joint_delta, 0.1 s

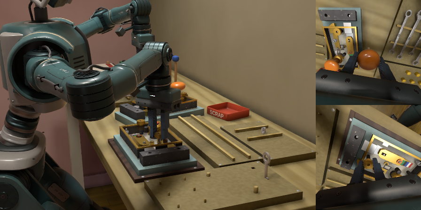R joints 87 70 -80 131 -86 96 -168, 332 -263 65, -1 0 -100, -75 66 0, 23. L joints 106 62 -84 126 -72 102 -102, 340 232 148, 0 0 -100, -20 98 0, 51. Torso joints 329. Base. Camera 201 -1373 460, 11 96 -27, 99 -13 -3

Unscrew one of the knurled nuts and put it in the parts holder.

R506498506496509508534489 L501500500500501501500490
